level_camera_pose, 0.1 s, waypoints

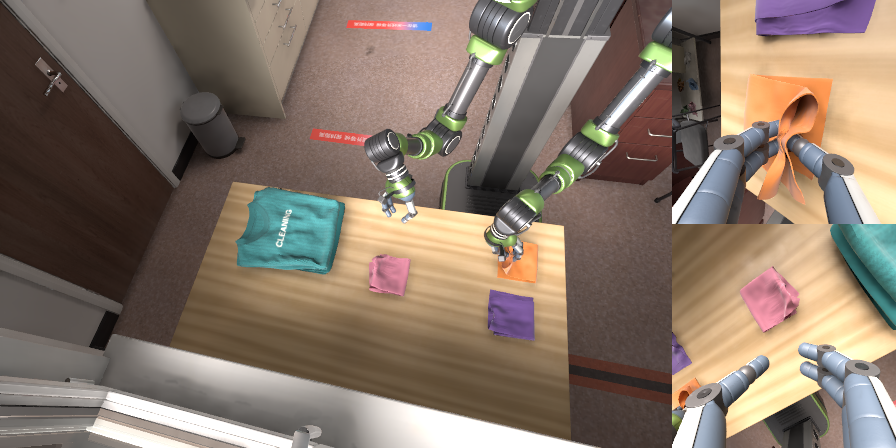R 69 1050 543, -6 96 -27, -75 14 65, 32, tips 0 -25 145, 12 24 146, -12 24 146. L 426 1200 455, 47 86 -19, -85 50 16, 0, tips 0 5 147, 12 -6 147, -12 -6 148. Base. Camera 2022, -10 89 44, 99 11 0
R517762386494596473425514565032t500500500i500500500m500500500 L606800364547586481415550516000t500500500i500500500m500500500 B500500500

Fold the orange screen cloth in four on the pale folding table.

R517762386495596474425514565032 L607800364547586481415550517036t500523499i500480500m500480499
